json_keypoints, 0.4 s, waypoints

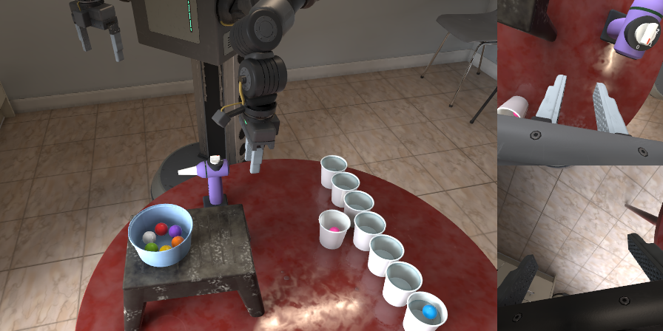R 455 41 298, 0 0 -100, 0 100 0, 110. L 509 532 172, 6 -7 -100, -69 -73 1, 34. Camera 1097 883 734, -65 -40 -64, -52 85 0
{"right": {"points": [455.2, 41.6, 417.8, 455.2, -23.6, 297.9, 455.1, 106.4, 297.8]}, "left": {"points": [502.3, 539.5, 291.7, 490.4, 512.0, 172.4, 527.7, 551.3, 171.9]}}

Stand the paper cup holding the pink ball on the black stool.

{"right": {"points": [455.2, 41.2, 417.8, 455.2, -23.8, 297.9, 455.1, 106.2, 297.8]}, "left": {"points": [482.5, 636.6, 261.1, 468.3, 586.2, 142.9, 527.4, 662.2, 142.6]}}
